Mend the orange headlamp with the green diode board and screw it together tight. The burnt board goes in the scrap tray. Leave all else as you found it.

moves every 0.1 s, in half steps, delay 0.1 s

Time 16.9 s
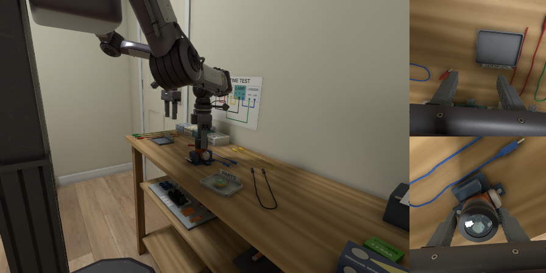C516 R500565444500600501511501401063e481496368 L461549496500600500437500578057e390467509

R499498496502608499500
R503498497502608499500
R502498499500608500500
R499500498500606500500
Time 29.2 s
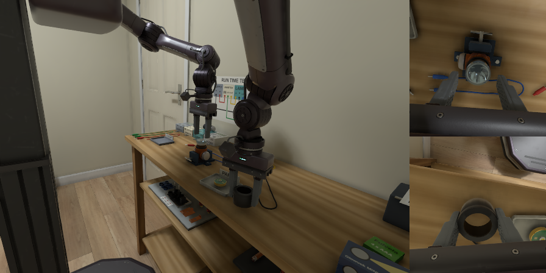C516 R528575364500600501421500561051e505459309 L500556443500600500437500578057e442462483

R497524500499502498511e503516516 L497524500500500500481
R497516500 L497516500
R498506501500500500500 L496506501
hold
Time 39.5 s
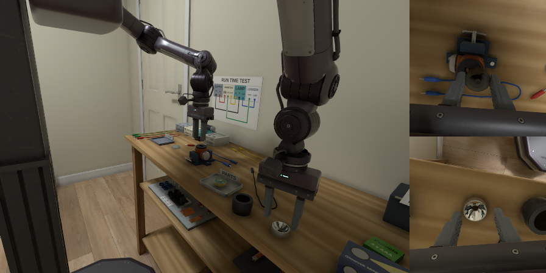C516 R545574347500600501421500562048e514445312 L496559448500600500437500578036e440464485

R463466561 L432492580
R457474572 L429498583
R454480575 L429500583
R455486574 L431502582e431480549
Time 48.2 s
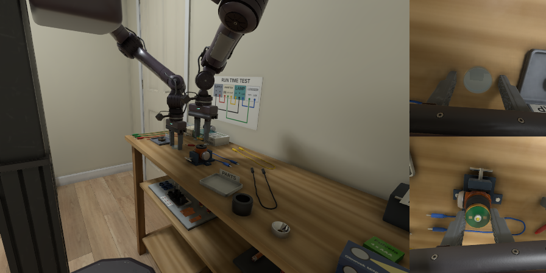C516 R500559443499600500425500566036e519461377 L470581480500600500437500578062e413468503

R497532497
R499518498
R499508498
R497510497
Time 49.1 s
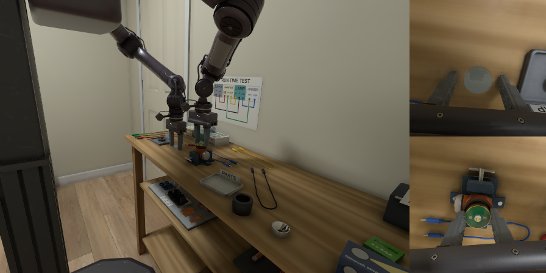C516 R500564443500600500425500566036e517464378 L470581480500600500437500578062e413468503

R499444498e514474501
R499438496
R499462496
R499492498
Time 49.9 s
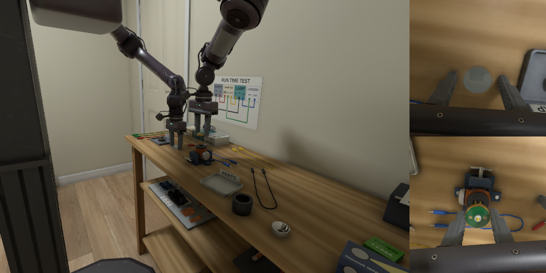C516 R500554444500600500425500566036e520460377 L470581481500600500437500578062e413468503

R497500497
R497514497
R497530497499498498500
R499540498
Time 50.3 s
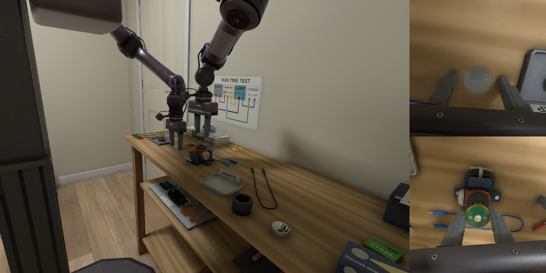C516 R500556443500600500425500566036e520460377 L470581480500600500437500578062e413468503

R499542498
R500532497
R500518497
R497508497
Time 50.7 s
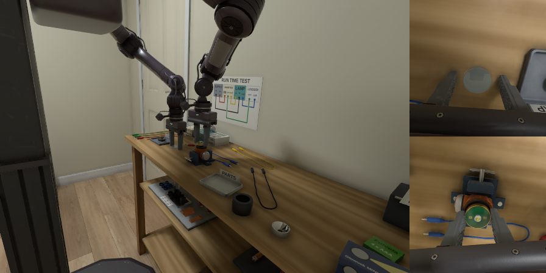C516 R500564443500600499424501565036e517464378 L470581481500600500437500578062e413468503

R497508497
hold
hold
R496490495501498502500
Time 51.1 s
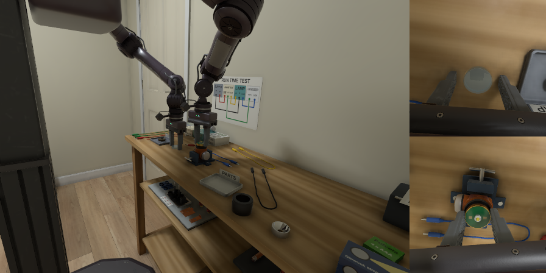C516 R500564444501600500425501566036e517464379 L470581480500600500437500578062e413468503

R496468495
R499444498
R500438497e516472500
R499464496
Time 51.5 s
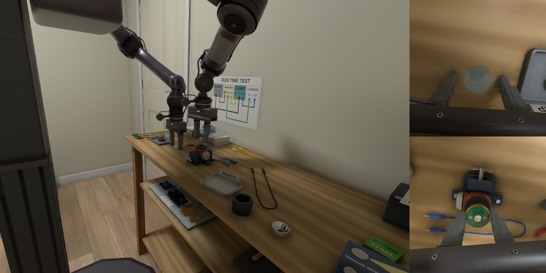C516 R500558443500600500424500565036e519462377 L470581481500600500437500578062e413468503

R499492498
R499504498
hold
hold
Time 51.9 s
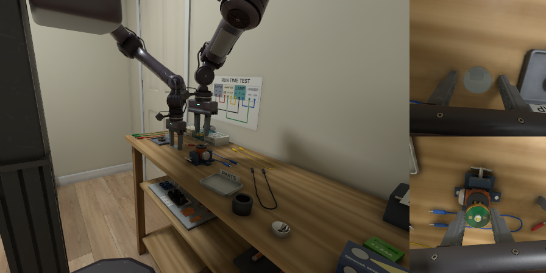C516 R500554443500600500424500565036e520460377 L470581481500600500437500578062e413468503

hold
R499514498500502500500
R499530498
R499540498500502500500
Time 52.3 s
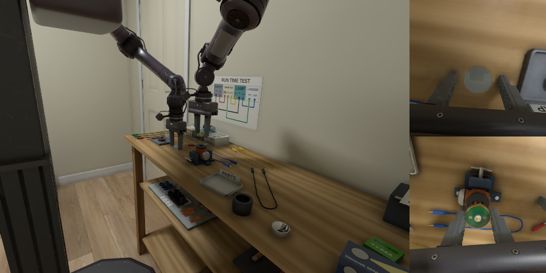C516 R500556443500600500424500565036e520461377 L470581480500600500437500578062e413468503

R500542500
R500532497
R499518498
R497508497
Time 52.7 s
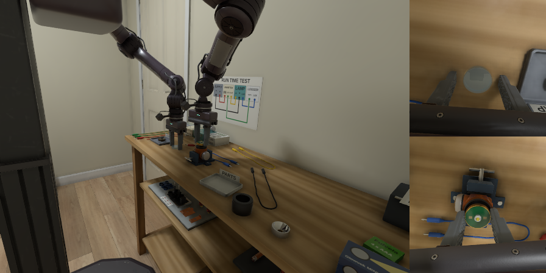C516 R500564443500600500425500566036e517464378 L470581481500600500437500578062e413468503

R497508497
hold
hold
R497506497500504500500
R497502497501506502500
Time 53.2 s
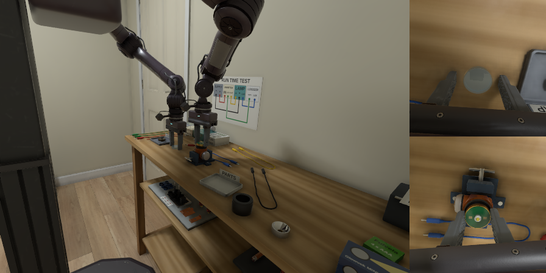C516 R500564444500600500425500566036e517464378 L470581480500600500437500578062e413468503

R497502497501506502500
R497500497500506500500
R497502497500506500500
R497504497
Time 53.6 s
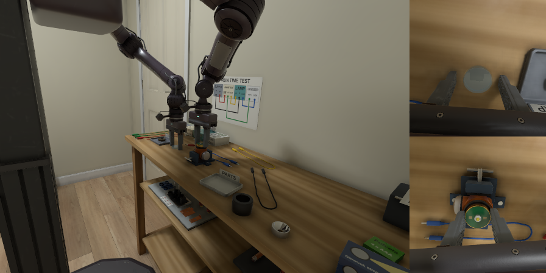C516 R500565444500600500428500570036e517465377 L470581481500600500437500578062e413468503

R497506497
R497508497
R497510497
hold
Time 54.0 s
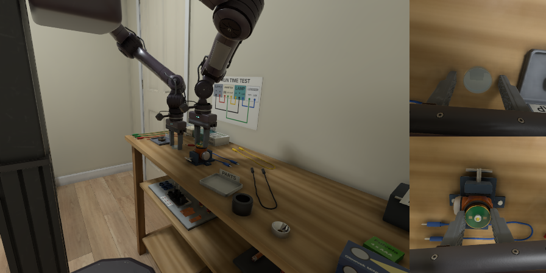C516 R500566444500600501429499571036e517465377 L470581480500600500437500578062e413468503

hold
R497504497498500501512 L500500500500500500476
R497500497
R497498497 L499498498
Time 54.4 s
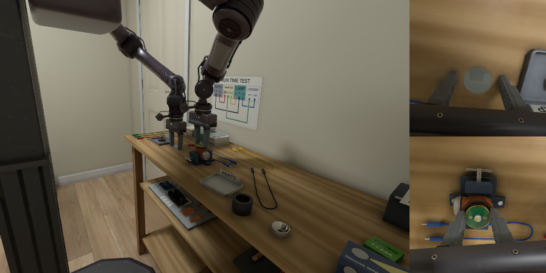C516 R500566444499600500429499571036e516465378 L470582480500600500437500578062e413468503

hold
L499496498
R499496498 L499494498500500500494
R499494498 L499494498
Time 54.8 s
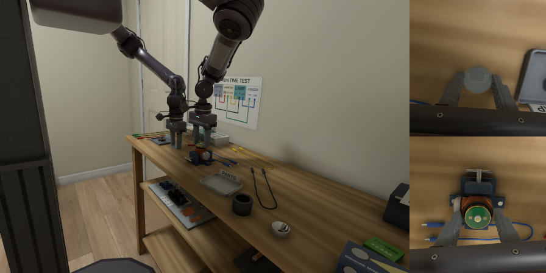C516 R500565443499600500429499571048e517465377 L470581480500600500437500578042e413468503

R500490497 L499494498
R500478497 L499490498
R502468496500498500510e511482501 L499484498e508488503
R510470475 L499476498
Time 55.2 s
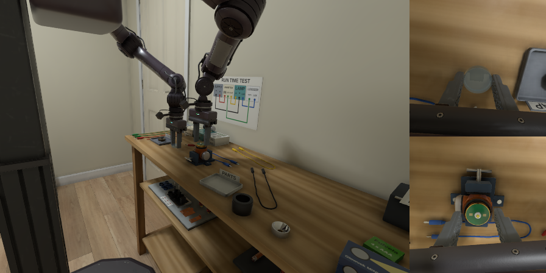C516 R500562443499600500429499571048e517465377 L470579481500600500437501578042e412467504

R520478450 L499468498
R532486427500498500500 L499460498
R540492412 L499452498
R542496402500498500500 L497448500
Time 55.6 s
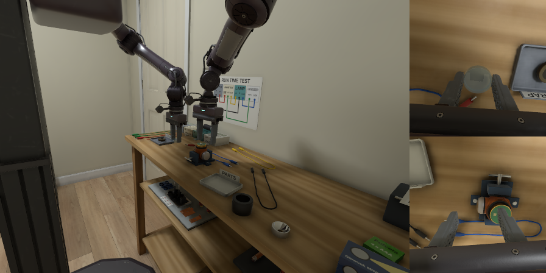C516 R506558431499600500428500570058e522461367 L470572481501600500437501578042e411464506

R542498402500496500500e514472413 L497446503
R543502404500496500500e509470416 L498452504
R543504404500496500500e500474415 L498458507
R541504404500496500500e494474420 L495468507
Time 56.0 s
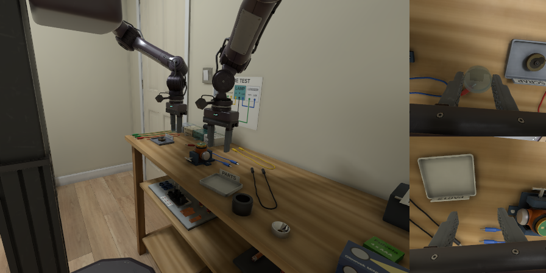C516 R516558410499600500426499568058e525455347 L470561481500600500437500578042e409459510

R542504402 L497474505
R543506404500496500500 L495482504
R542508405500496500500 L497490505
R542510405499496498500 L497496503
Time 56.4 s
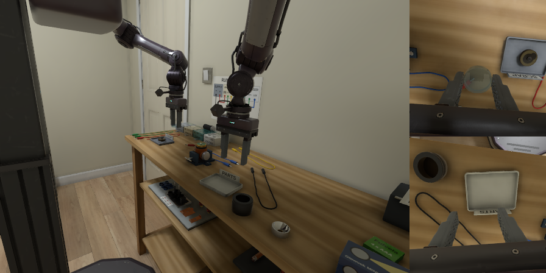C516 R526559388499600500424499565058e522449328 L469556483500600500437500578042e408457511

R542512405
R542512405500498500500
R541514404500496500500
R542518405
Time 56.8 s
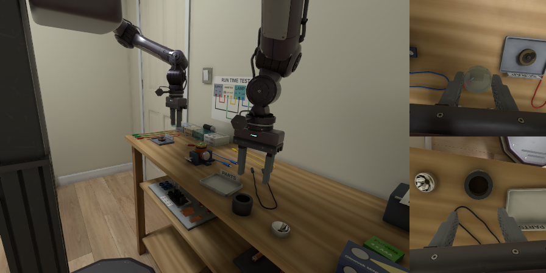C516 R535562367499600500423499564058e517444315 L469556483500600500437500578042e407456512

R539522408500498500500
R534528420e496494493
R527532437500498497500
R516530467 L498498501
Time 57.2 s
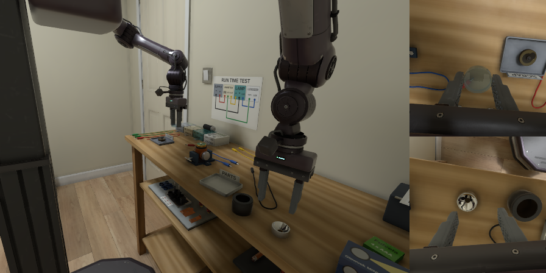C516 R545569347500600500422500562058e514441310 L469556483500600500437500578042e407457512

R502526487
R499512498500500500500
R497502500
hold
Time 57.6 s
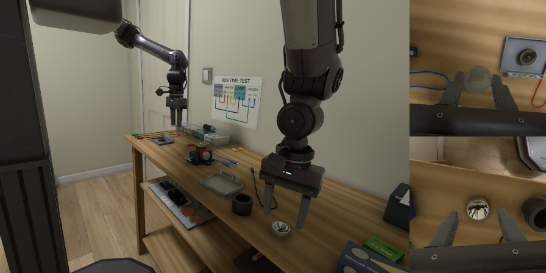C516 R546573345500600500421499562058e515443311 L470556483500600500437500578042e407456512

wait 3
R497498503
R495498504
hold
hold
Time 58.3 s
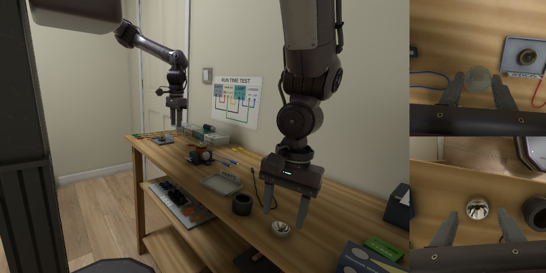C516 R545573345500600500421499562058e515443311 L470556483500600500437500578042e407456512

hold
R499510498
R500524500
R498532501
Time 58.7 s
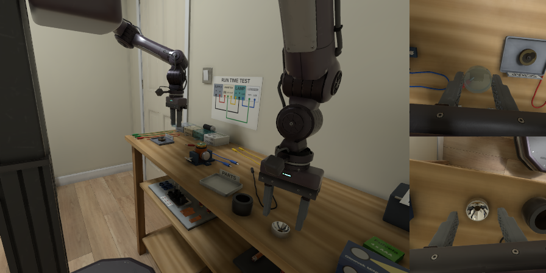C516 R545575345500600500421500562058e515444312 L469556483500600500437500578042e407456512

R498534501500500500476
R497522500
R497506500
hold
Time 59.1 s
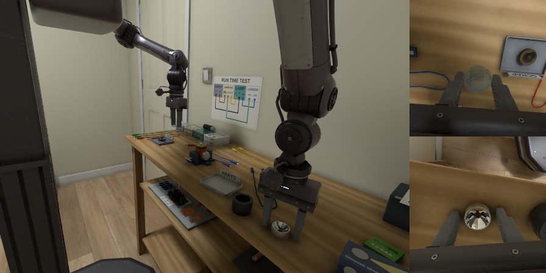C516 R546581345499600500421499562040e516449315 L470556483500600500437500578042e407456512

hold
R497496500500500500496
R498492501
R498476501
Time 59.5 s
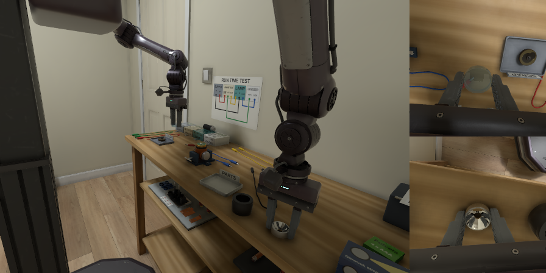C516 R545581345499600500421499562036e516449315 L469556483500600500437500578042e407456512

R497460503
R487446519
R479440543
R467446566
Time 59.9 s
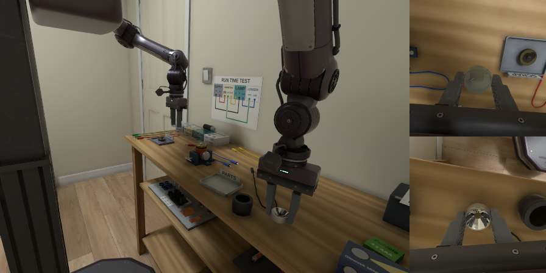C516 R544572348499600500421499562036e515444312 L470556483500600500437500578042e407456512

R459454584
R456462592e519502528
R455470595
R455474595
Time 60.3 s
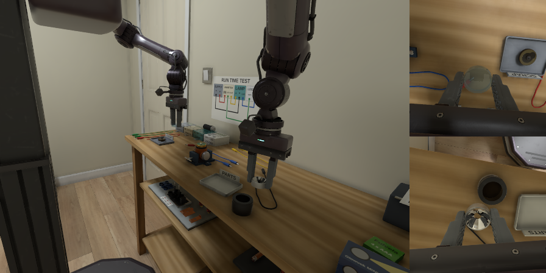C516 R535561370500600500421500562036e518443315 L469556483500600500437500578042e407456511

R451478593
R453480595
R454480596
R453482595
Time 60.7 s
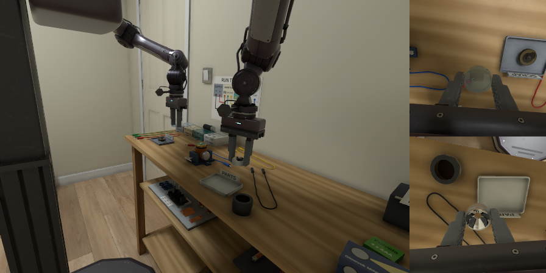C516 R526558388499600500421499562036e521447323 L469556483500600500437500578042e407456511

R454486596e521522585
R452488597
R453488595
R453490595
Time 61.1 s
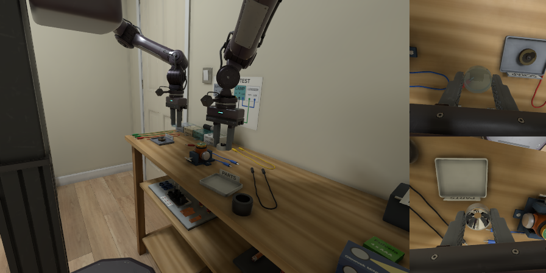C516 R516555410499600500421499562036e525452341 L469556483500600500437500578042e407456511

R454492596
R453494595e489518603
R454496593e483512602
R459502584
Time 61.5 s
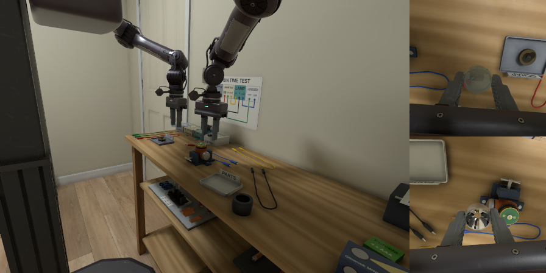C516 R506553431499600500421500562036e524457362 L469556483500600500437500578042e407456511

R466508564
R479516537
R492518512
R499512498
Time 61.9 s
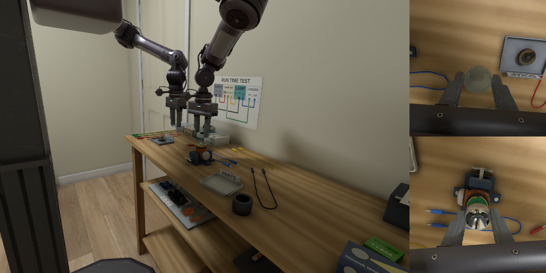C516 R500556444499600500422500562036e520460377 L469556483500600500437501578042e407456511

hold
hold
hold
hold
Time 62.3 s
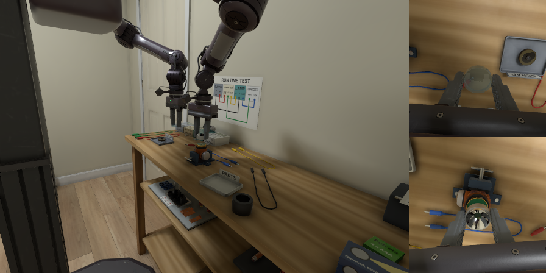C516 R500557444499600500421499562036e519461377 L469556483500600500437500578042e407456511

hold
R500498497
R502500496
hold
hold
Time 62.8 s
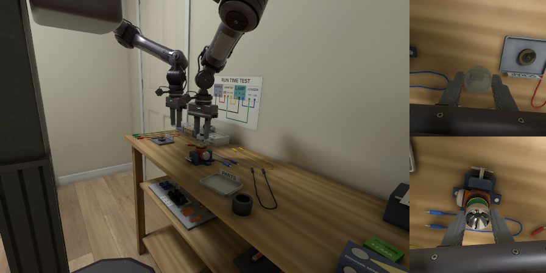C516 R500557444499600500421499562036e519461377 L469556483500600500437500578042e407456511

R497498497
hold
R499504498
R499516498
R497524497
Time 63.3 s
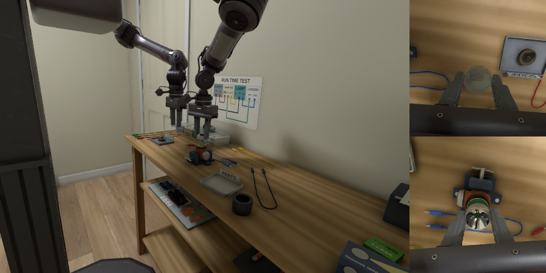C516 R500558444499600500421499562036e519461377 L469556483500600500437500578042e407456511

R497524497
R499518498500500500512
R500508497
hold
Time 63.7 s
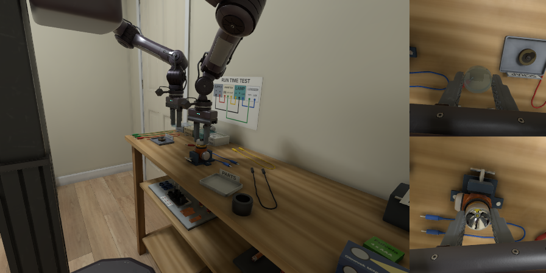C516 R500563444499600500421500562036e518463378 L469556483500600500437500578042e407456511

hold
hold
R499496498
R499486498 L500498494
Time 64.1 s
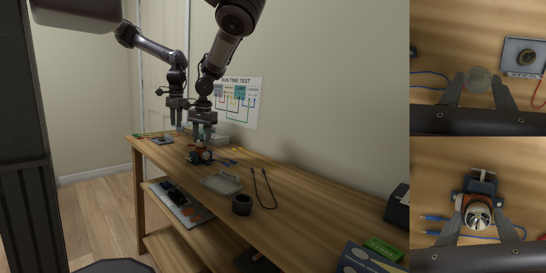C516 R500563443499600500421500562048e518463378 L469556483500600500437500578042e407456511

R499472498 L503498492
R504466486500500500524 L510498484
R511472464 L516496476
R520482438e525482446 L525494465
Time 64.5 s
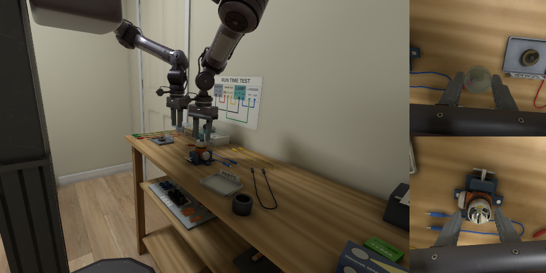C516 R500558442499600500421500562048e519462376 L471556481500600500437501578042e409457511

R528488414e526478424 L533492455
R534492402e522480409 L537490449
R534498399e515480407 L539490445
R534502399 L539490445
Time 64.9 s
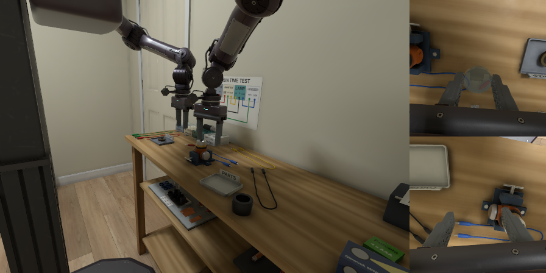C516 R508556420499600500421499562072e525456354 L480554470500600500437500578042e420459505

R532502400 L540490446
R532504400 L539490447e556500461
R532506400 L538492446e555498460
R531508401 L538492446
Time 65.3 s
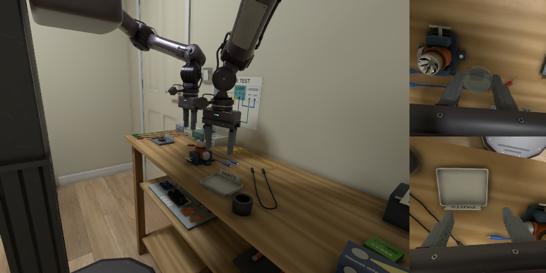C516 R516557398499600500421499562072e524451333 L489552458500600500437500578042e431460497

R531510401 L538494446
R531514401 L536496450
R531516404 L531502457
R529522411 L522508467
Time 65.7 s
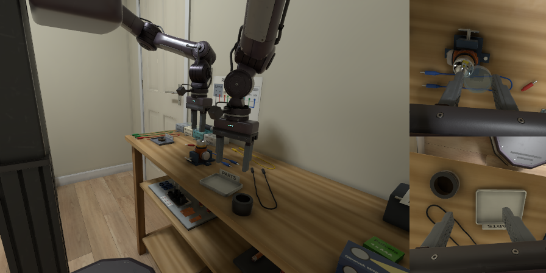C516 R523560376499600500421499562072e518445316 L498552446500600500437500578042e440461487

R525528425 L513514481
R515530450 L505516490
R506528476e504504507 L500514497
R499520493 L498508501
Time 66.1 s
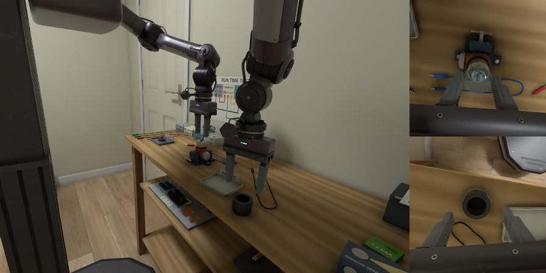C516 R527567363499600500421499562072e516443313 L500555443500600500437500578042e442462484

hold
hold
R497498500
hold
